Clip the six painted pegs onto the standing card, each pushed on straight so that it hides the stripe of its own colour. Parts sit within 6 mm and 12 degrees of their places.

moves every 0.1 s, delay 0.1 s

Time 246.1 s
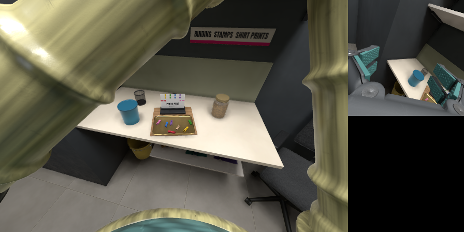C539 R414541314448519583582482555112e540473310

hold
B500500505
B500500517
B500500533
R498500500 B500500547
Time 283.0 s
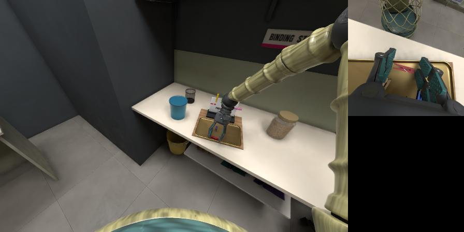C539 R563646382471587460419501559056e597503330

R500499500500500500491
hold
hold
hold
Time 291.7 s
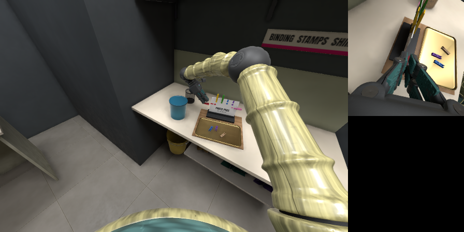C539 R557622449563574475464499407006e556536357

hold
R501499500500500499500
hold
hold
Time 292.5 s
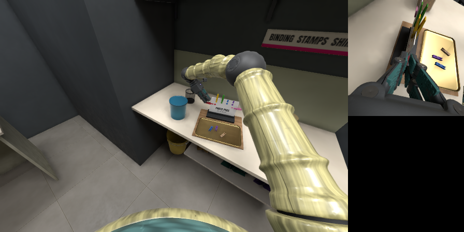C539 R561622449564572474462500407006e558535357

R509499496
R505499497500500500521
hold
hold
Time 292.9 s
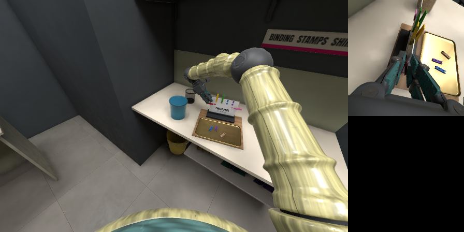C539 R564622448564573474462500407028e560534356

hold
hold
hold
R492500503
R484499505500499500500
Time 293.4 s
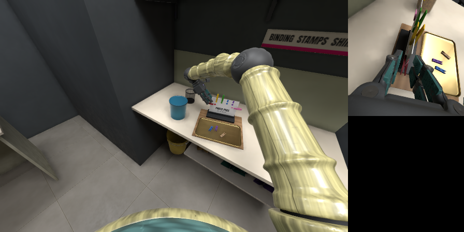C539 R563622448564573474462500407028e559535357

R480498500500494501500
R482495491501488503500
R489493478501481505500
R495495469501475506500
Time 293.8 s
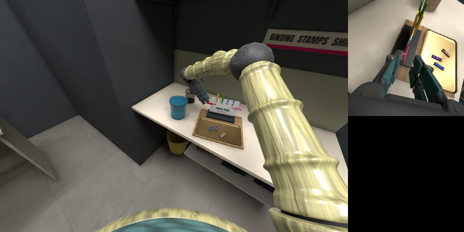C539 R556621444565575486479499402028e560524352

R499499464500471505500
R502503461500469504500
R505508458501468502500
R507512456501467501500
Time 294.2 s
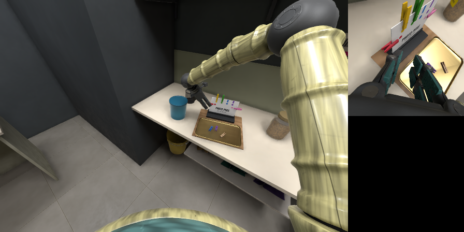C539 R557622428560578517526501403028e574503338

R508518456501467498500
R508523457502469496500
R507525460503472495500
R505526464503475495500
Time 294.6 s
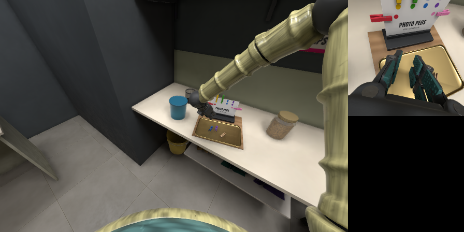C539 R560632409549574546568501426028e581493328

R503523473503482496500
R502518484502490498500
R501511493501495499500
hold
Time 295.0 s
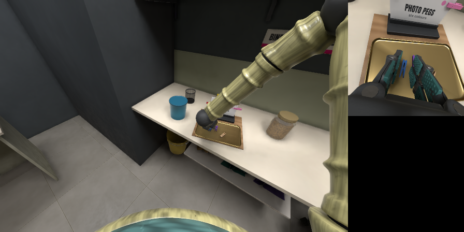C539 R561640401542570557581500441028e584495329

hold
R499499500
hold
hold
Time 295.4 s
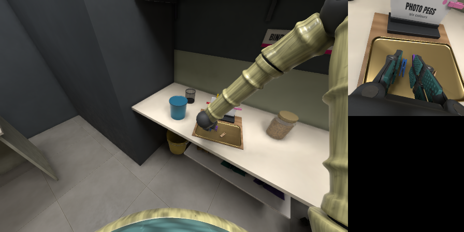C539 R561640401542570557581500441028e584495329

R500504500
R500509500
R500512500
R500511500
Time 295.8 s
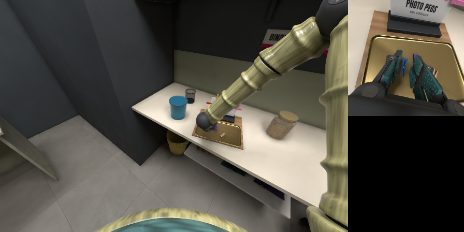C539 R561643401542570557581500441028e584498331

R500507500
R499504500
hold
hold
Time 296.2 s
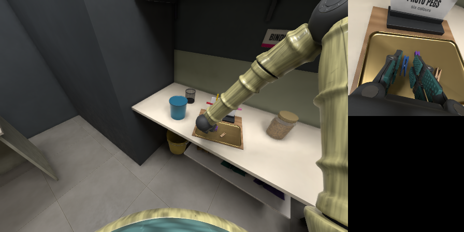C539 R561645401542570557581500441028e584500333

R500499500500500500472
hold
hold
hold
